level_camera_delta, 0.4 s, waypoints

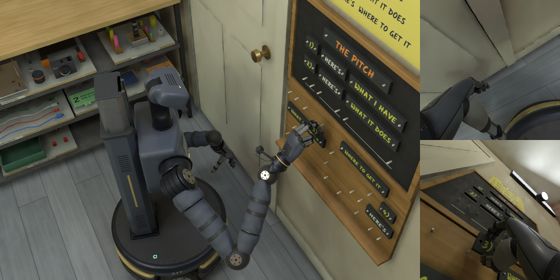R 286 1291 1211, 89 -2 45, -2 -100 -1, 38, tips 15 19 124, 24 72 126, 7 72 125, -10 43 56, -22 42 51. L -46 1874 1540, -29 94 -18, -79 -35 -51, 96, tips 15 12 123, 21 -106 124, 4 -106 125, -13 -107 122, -28 -104 102. Base. Camera 2207, -4 73 68, 100 6 0

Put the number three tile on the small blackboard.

R460420586500500500485t503528492i498485496m499486495r500500500l500500500 L500500500 B500500500
